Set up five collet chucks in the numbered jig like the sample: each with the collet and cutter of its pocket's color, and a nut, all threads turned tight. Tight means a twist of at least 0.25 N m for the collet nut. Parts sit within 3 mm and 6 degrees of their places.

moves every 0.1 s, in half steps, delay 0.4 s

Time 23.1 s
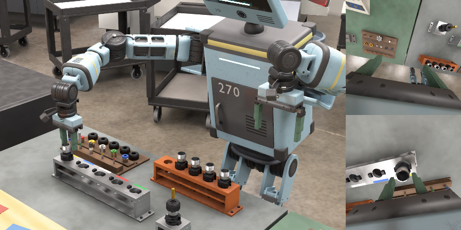C523 R407721691501600500425501566048e443646754 L568655580500600500425500566110e638625603

R604490472
R605490470
R604490472e503482470
R605488470e505480462
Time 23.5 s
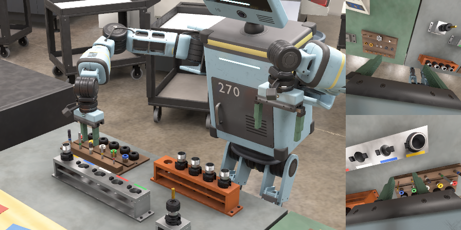C523 R427718694501600499424501566048e443641765 L568655581500600500425500566110e638625603

R603488469e506482454
R605490470e507486448
R603490469e510484443
R603488469e513484437
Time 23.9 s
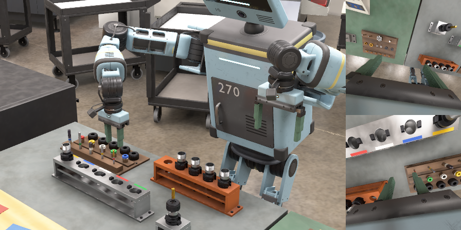C523 R449716687500600500425501566048e443638762 L568655581500600499425500566110e638625603

R604490472e518484432
R604490472500500500500
R601490469
R596496472
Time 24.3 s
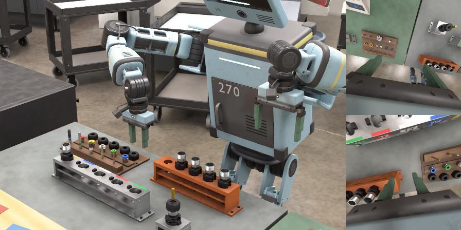C523 R471713681500600500425501566048e445634751 L568655580500600499425500566110e638625603

R590498475e533492429
R566506481e528494446
R541510489
R519508495
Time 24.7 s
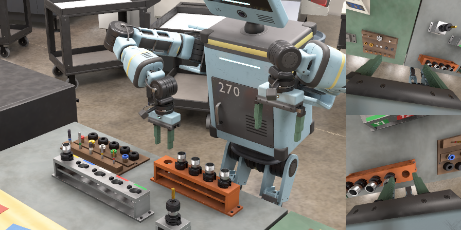C523 R494711674500600500425500566048e450631735 L568655581500600500425500566110e638625604

hold
hold
hold
hold
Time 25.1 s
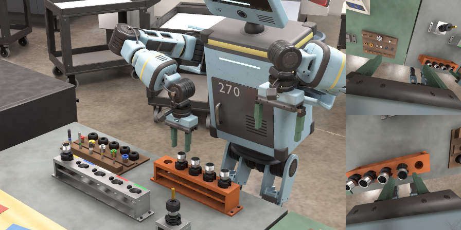C523 R506713671500600500425500566048e456630723 L568655580499600499425500566110e638625604

hold
hold
R498500500
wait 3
R500510500
R498522500
R498528500
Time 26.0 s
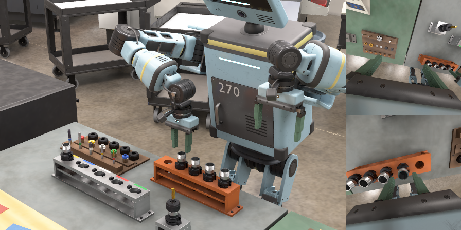C523 R506713671501600500425501566048e456631722 L568655581500600499425500566110e638625603

R500528500
R500526498
R500522500
R500512500
R500504500
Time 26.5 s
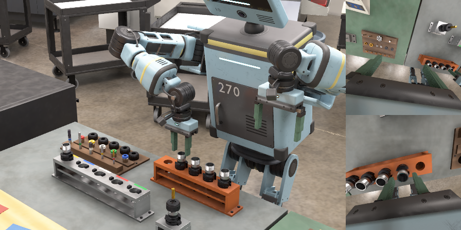C523 R506717671500600500425500566048e456633721 L568655581500600499425500566110e638625603

hold
R500500500500500500460
R500500500500500500460
R500500500500500500460
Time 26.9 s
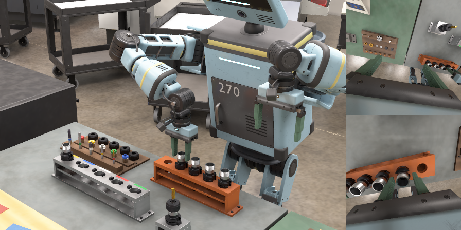C523 R506721671500600500425500566048e456636720 L568655580500600499425500566110e638625603

R500500500500500500467
R500498502
R500484502
R500462500
R498432500e502456514
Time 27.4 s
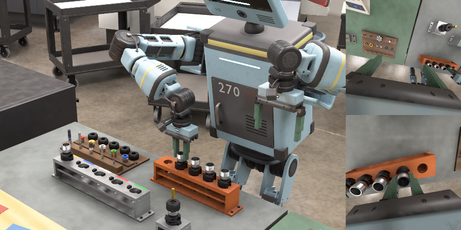C523 R506721671500600500425501566032e456636720 L568655580500600499425500566110e638625604

R498412500
R498396500
R492392499
R470402499
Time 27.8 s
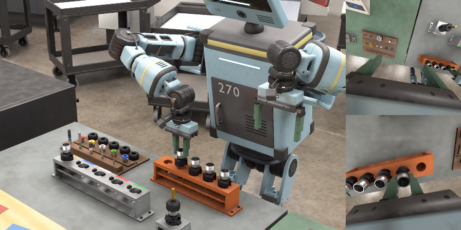C523 R506716671501600500425500566032e455634721 L568655580500600499425500566110e638625603

R443420500e489470551
R418450502e482488556
R402482503e477510553
R396502504e475522548
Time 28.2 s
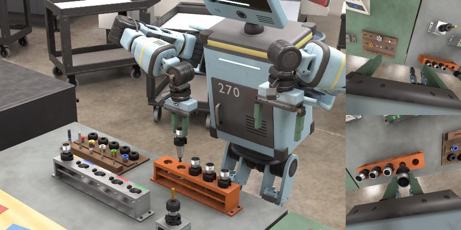C523 R505695671501600500424501565032e456623727 L568655580499600499425500566110e638626603

R396508504e478524543
R396510504e483522538
R396512504e487520530
R396510502e487522526
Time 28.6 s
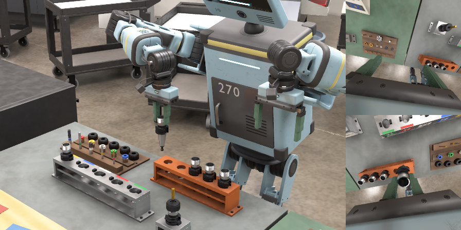C523 R486687672501600500424501565032e452621738 L568655581499600499425500566110e638625603

R398512504e489522518
R398510504e491520515
R398508504e495516507
R398510504e496516499
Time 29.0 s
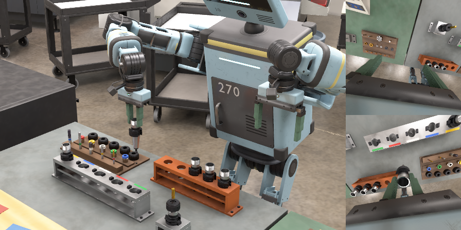C523 R464690672501600500424501565032e448626747 L568655581499600499425500566110e638625604

R398512502e497516491
R404516501e498518486
R414516501e499518482
R441518502e499516482
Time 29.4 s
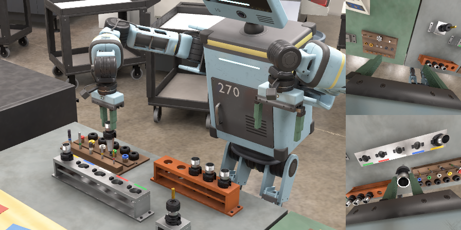C523 R441693673501600500424501566032e445631750 L568654581499600499425500566110e638625603

R465516500e500510488
R486506500
hold
hold
